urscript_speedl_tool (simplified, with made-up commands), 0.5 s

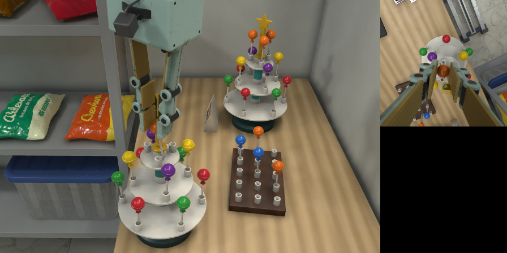R -60 390 568, -4 100 3, -82 -5 57, 25. Base. Camera 704, 0 58 82, 100 0 0

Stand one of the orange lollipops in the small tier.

speedl(in_tool([0.000, 0.000, 0.024, 0.00, 0.00, 0.00]), a=5)
rq_move(208)
set_base([0.000, 0.000, 0.000])
